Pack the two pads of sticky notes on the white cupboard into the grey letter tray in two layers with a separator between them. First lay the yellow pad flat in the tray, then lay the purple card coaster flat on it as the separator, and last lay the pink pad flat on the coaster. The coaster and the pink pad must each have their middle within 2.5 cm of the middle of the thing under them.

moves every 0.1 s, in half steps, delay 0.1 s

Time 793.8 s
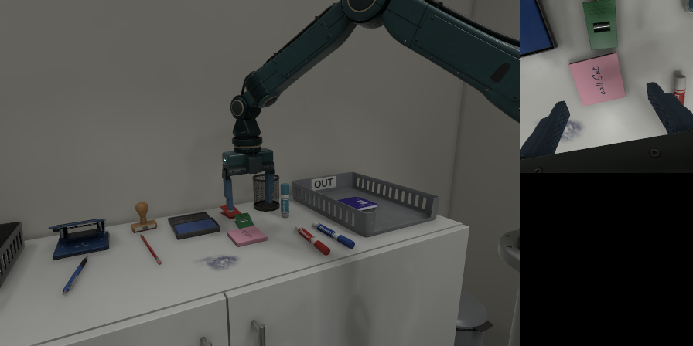C512 R490565430501600501591499542090

R496544498
R500520500
hold
hold
hold
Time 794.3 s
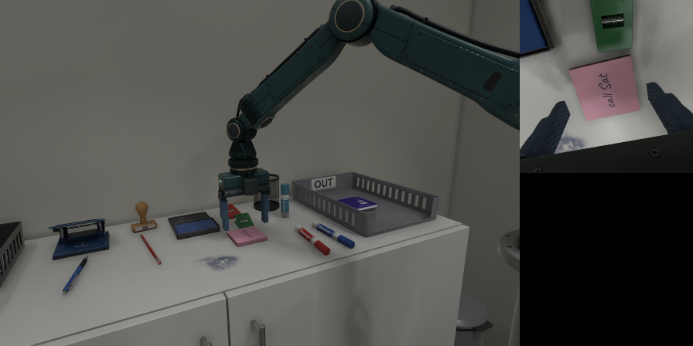C512 R489573429500600501591500542090

R500508500
R500516500499498498500
R500526500
R500530500
R500528500
R500522500
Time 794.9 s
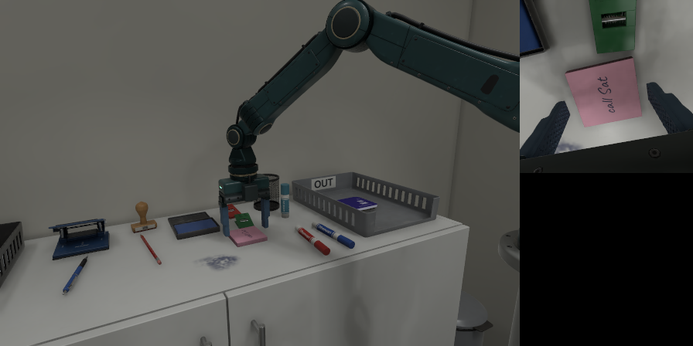C512 R489578429501600500590499543090

R500512500
hold
hold
R500500500500500500481
hold
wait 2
